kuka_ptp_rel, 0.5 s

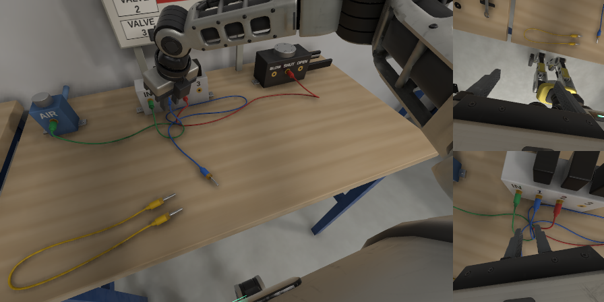R joints 98 20 -108 83 84 -57 39, 565 -35 95, 36 18 -92, 46 -89 0, 26. L joints 25 123 23 129 -33 102 -135, 199 277 351, 0 0 -100, 0 -100 0, 110. Torso joints 415. Base. Head -20 52. Camera 111 -26 432, 58 -21 -78, -34 -94 0

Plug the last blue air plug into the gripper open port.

R: PTP_REL {A1 -4.89, A2 7.31, A3 6.25, A4 3.07, A5 10.97, A6 1.76, A7 -43.03}
L: PTP_REL {A1 0.10, A2 -0.31, A3 -0.28, A4 0.50, A5 -0.28, A6 -0.27, A7 0.19}
SET_torso({t1 2.7})
